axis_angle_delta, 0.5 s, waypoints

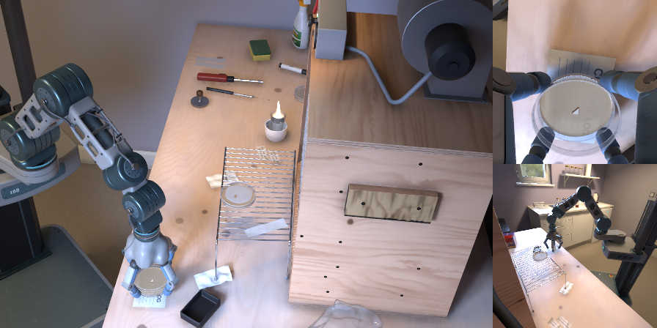R 612 122 27, 0 0 -100, 98 22 0, 81, tips 0 -49 157, 51 0 157, 0 51 157, -49 0 157. Camera 1534 -392 1302, -57 49 -66, 63 77 3

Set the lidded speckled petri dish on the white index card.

position: 0.0 0.0 -0.8; rotation: 0.14 -0.99 0.06 0.1; gripper: 8.6; thumb: 0.0 -0.3 0.0; index: 0.3 0.0 0.0; middle: 0.0 0.3 0.0; ring: -0.3 0.0 0.0
